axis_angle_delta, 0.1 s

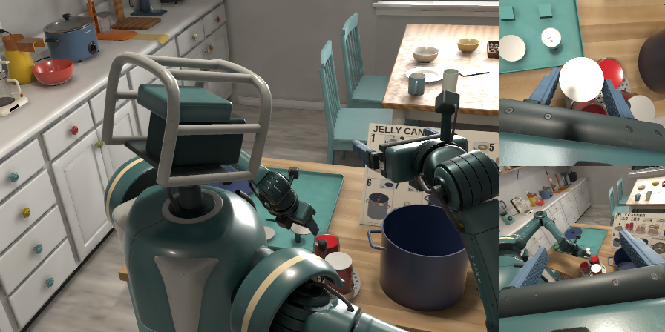R 291 -204 1454, 45 86 -24, 89 -46 1, 110. L 432 170 1015, 51 12 -85, 23 -97 0, 65. Base. Camera -345 -677 1876, 51 69 -51, 78 -63 -8

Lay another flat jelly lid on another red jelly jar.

right position: 0.0 0.0 0.0
left position: 1.5 -2.1 -0.3; rotation: -0.23 -0.35 -0.91 0.1; gripper: 6.3
base: 0.0 0.0 0.0
